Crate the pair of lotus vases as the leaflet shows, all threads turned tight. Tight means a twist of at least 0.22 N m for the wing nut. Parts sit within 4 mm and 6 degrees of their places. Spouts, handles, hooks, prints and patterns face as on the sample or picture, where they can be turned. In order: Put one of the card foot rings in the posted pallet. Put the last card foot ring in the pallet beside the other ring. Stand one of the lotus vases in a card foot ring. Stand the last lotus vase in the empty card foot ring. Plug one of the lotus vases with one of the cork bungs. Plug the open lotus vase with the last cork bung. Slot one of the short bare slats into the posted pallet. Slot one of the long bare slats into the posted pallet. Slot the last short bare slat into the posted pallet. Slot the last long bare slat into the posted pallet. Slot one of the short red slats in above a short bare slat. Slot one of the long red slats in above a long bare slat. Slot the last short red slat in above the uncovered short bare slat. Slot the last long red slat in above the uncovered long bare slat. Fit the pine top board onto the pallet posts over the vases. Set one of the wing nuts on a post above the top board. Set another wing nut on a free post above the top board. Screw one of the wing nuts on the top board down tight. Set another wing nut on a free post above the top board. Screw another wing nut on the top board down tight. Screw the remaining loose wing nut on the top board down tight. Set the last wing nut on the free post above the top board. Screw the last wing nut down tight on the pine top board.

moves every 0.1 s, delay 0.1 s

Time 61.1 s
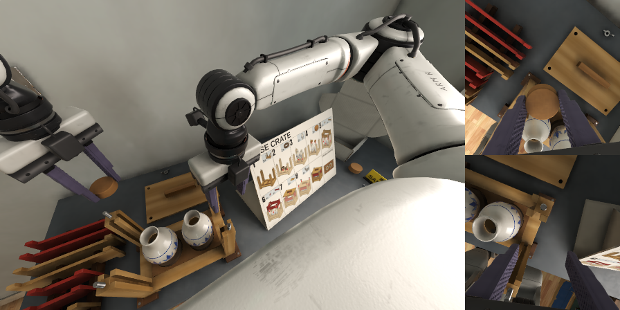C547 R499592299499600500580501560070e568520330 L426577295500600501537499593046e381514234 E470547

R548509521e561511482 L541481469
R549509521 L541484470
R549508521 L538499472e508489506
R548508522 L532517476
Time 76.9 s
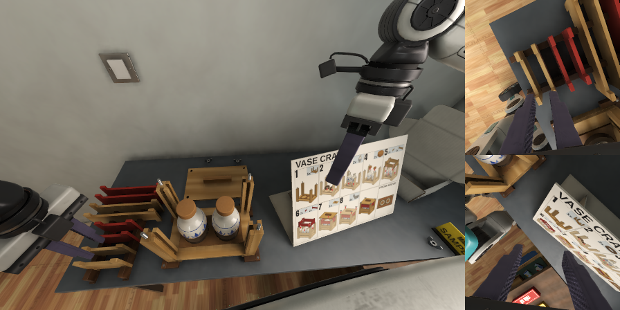C546 R557569305501598479563516576060e617526283 L411609274500600499514500599022e360534219 E488546

R520498518494483500500e496485502 L489527492501486500500
R521497518494483500500e495479501 L492521494501490500500
R520497518494483500500e493477502 L494514496500493500500
R520498519494483500500e491477503 L497507498500496500500
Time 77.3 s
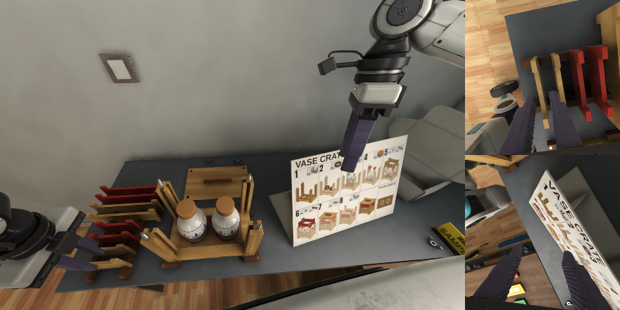C546 R566568313508595470542525587060e615519285 L407620271500600500496500600022e360536215 E488546

R521498519494483500500e489477504 L499502500
R521497518494483499500e487479506
R521497518494483499500e485481507
R521498519494482500500e484483508
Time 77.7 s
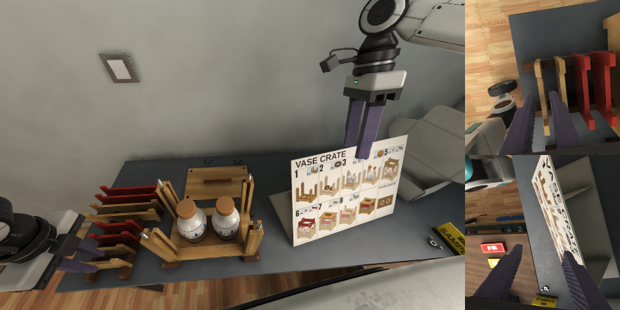C546 R575567321516591463519534592060e609510287 L406622271500600500493500600022e360537214 E488546

R520498519494482500500e484485508
R519500518494483500500e484489510
R517503516494483499500e485494510
R513507512495484498500e488499509
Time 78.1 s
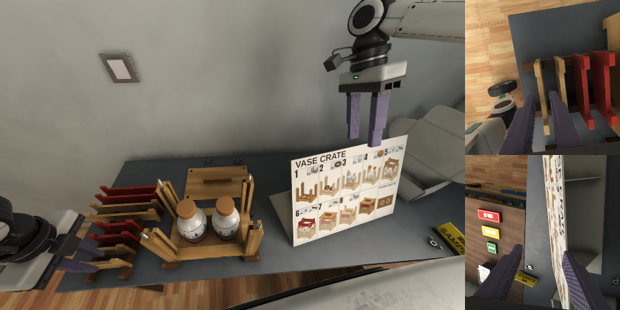C546 R584567329526587459495544590060e602505291 L406621271500600500493500600022e360537214 E488546

R509510507496486498500e492501507
R506511504497489498500
R503509501498492499500
R501506500499496499500
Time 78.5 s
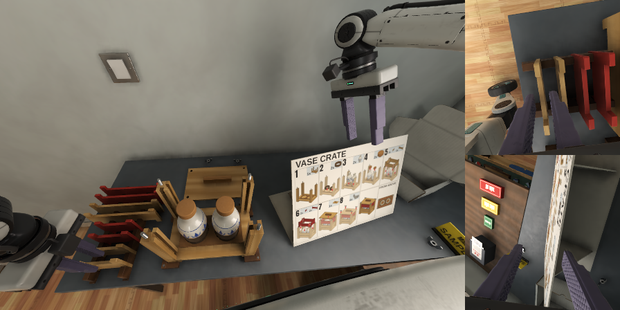C546 R588571332536584460479549584060e600506294 L406621271500600500493500600022e360537214 E488546

hold
hold
hold
R500508500500500500490 L500507499
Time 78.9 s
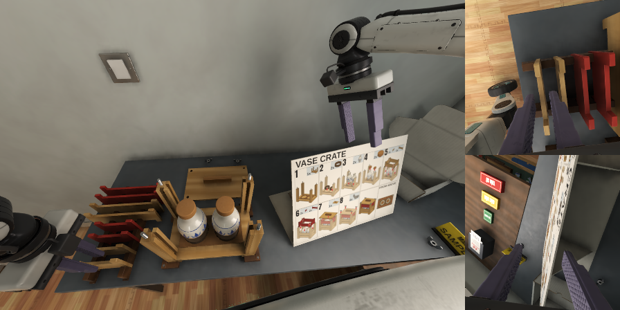C546 R588572332538584460478550584060e600506294 L406621271500600500493500600022e360537214 E488546

R500516500 L500513499
R500519500 L500515500
R500518500 L500513500500500500478
R500516500501500501500 L500508499
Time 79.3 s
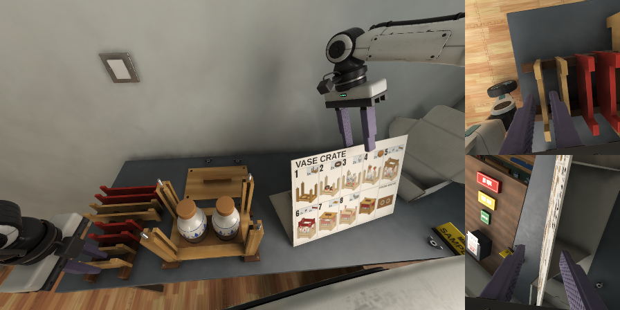C546 R588578332538583460478550584050e600509295 L406626271500600500493500600022e360538216 E488546

R500513500
R499507500
hold
R500500500
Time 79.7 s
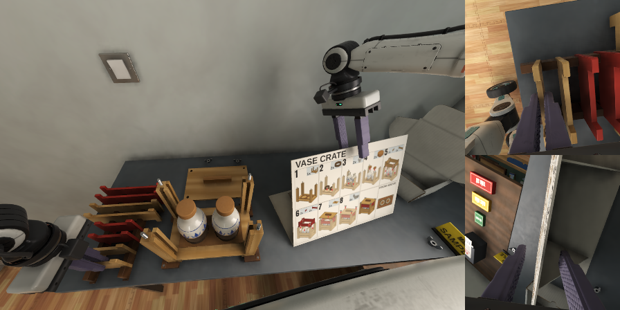C546 R588583332537584461477549584050e601510295 L406628271500600500493500600007e360538216 E488546

R500500500500500500460
R500500500500500500460
R500500500500500500460
R500500500500500500460
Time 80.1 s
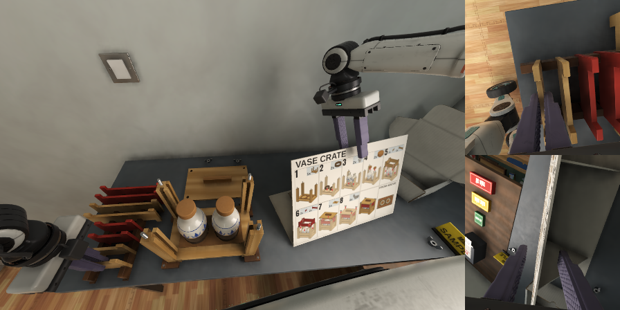C546 R588583332537584461477549584025e601510295 L406628271500600500493500600007e360538216 E488546

R500500500500500500475
hold
hold
hold
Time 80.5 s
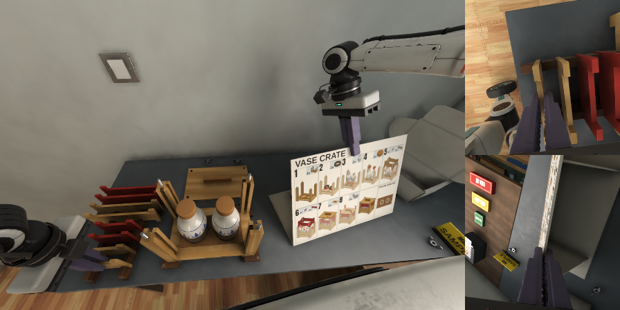C546 R588583332537584460477550584003e601510295 L406628271500600500493500600007e360538216 E488546

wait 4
R500500499
R501499494
R501498487
R502499482e511497490
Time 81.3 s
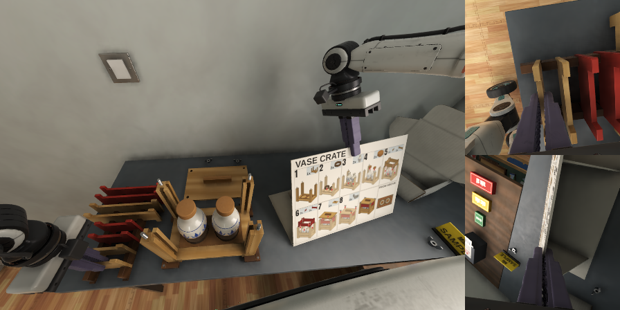C546 R588583330537584461477549584003e603510294 L406628271500600500493500600007e360538216 E488546

R502499480
R501501482
R501502485
hold
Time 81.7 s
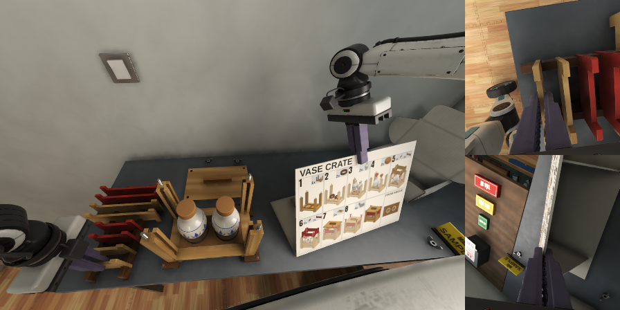C546 R588583322537584461477549584003e607510289 L406628271500600500493500600007e360538216 E488546

R501501497
hold
hold
R500500500500500500540 L500487500
R500500500500500500540 L500475500
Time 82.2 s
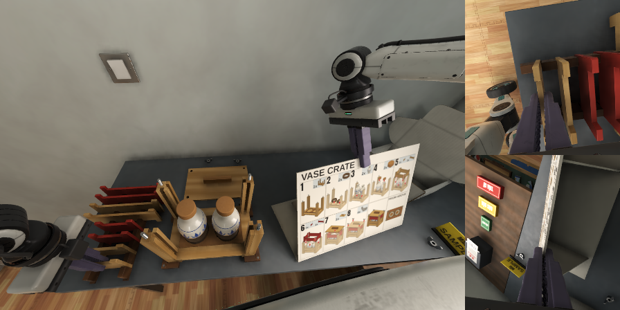C546 R589583321537584460477550584003e608510289 L406627271500600500493500600007e360538215 E488546

R500500500500500500540 L501468500500499500500
R500500500500500500540 L501465500500497500500
R500500500500500500540 L501459502500492500500
R500498500501500500524 L502452504499487500500
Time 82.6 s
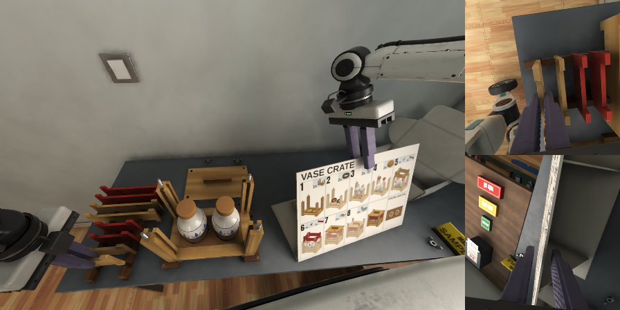C546 R588583321537584460477550584043e608510289 L407613271500600500490500599007e360535212 E488546

R500487500 L507449509499485500500e501486514
R500475500501500501500 L512450515500484500500e502480524
R498472499505501505500 L515451518500483500500e504479531
R497476497510502509500 L517451519499483500500e506478534
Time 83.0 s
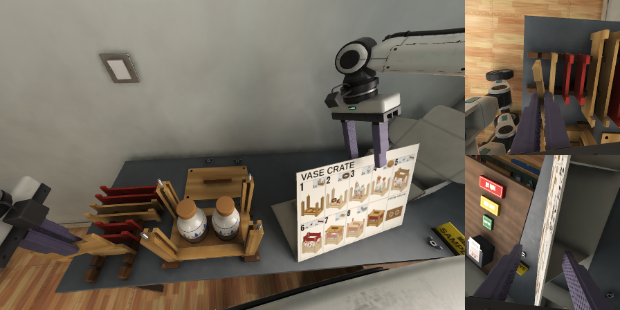C546 R588576321536585462477548585061e610508285 L410590275500600500467500594007e361527221 E488546

R497482495512502511500 L522454518500483500500
R497489496513502512500 L528458518500482500500
R496492496513502512500 L536466517500481500500
R496492496513502512500 L543474516500481500500
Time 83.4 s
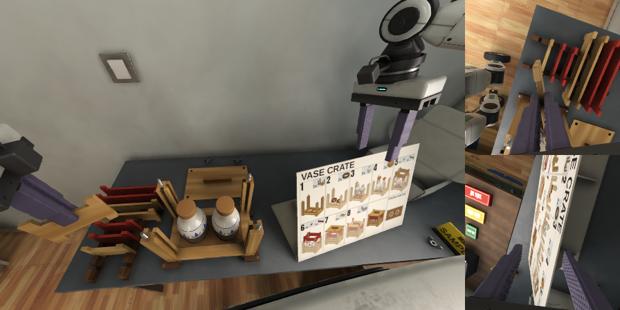C546 R587568319520596479473526593061e621513273 L421571283500600500443500582007e367516238 E488546

R496492497512502511500 L548484513501482500500e525474538
R497493497510502510500 L552492510501482499500e529475536
R497495498508502508500 L554497509500483499500e532478536
R498497499506501505500 L554499509500483499500
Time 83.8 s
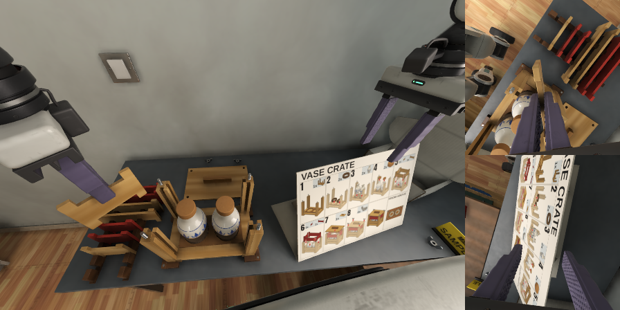C546 R585565318503600496473504596061e628523264 L443564289499600500422500563007e380505255 E488546

R499498499 L554501508500483499500
R499499499500500501500 L554501508501484499500
R500500500 L554500508501484499500
L555500508500483499500
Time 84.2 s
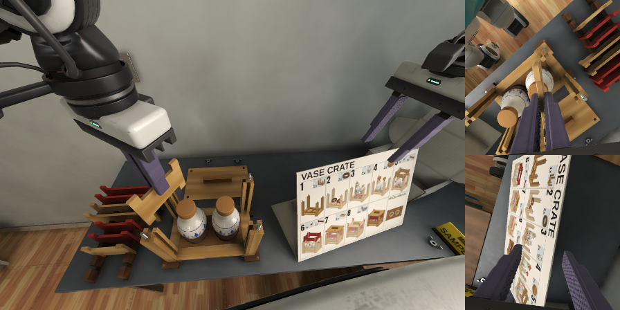C546 R585564317500600500474500597061e628524262 L467564292499600500409500542007e399498269 E488546

L555500508500483499500e549486519
L554500508501484499500
L554500508501484499500
L552501508501484500500
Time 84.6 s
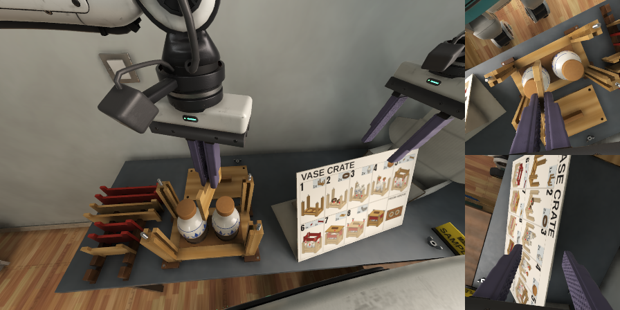C546 R585565317500600500474500597061e628524262 L491564295500600499402500518007e422494276 E488546

L543508507500485500500
L531517505500486499500
L516521503501491499500
L504519501501496499500
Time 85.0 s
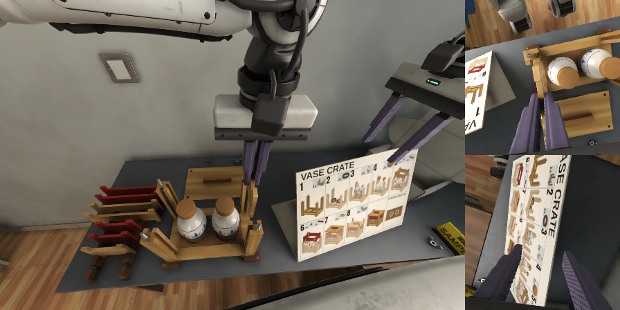C546 R585565317500600500474500597061e628524262 L508570297499600499400499496007e436495279 E488546

L500512499
L499504500500499500500
hold
hold
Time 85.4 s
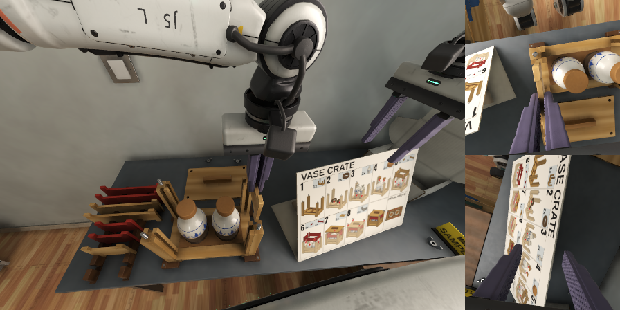C546 R585565317500600500474500597061e628524262 L508574297500600500400500493007e436496280 E488546

L499503500
L499506501
L500507501
L500508500
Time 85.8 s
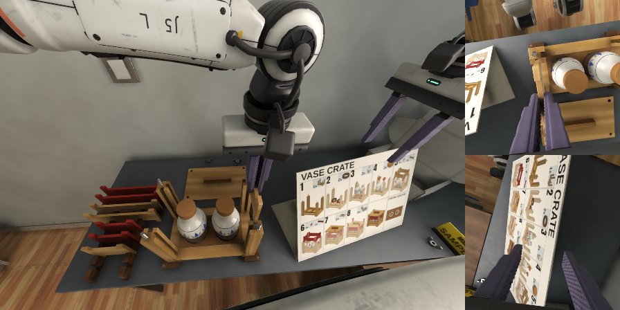C546 R585565317500600500474500597061e628524262 L508575298500600500400500493007e436497280 E488546

L500509500
L500511500
L500518500
L500525500
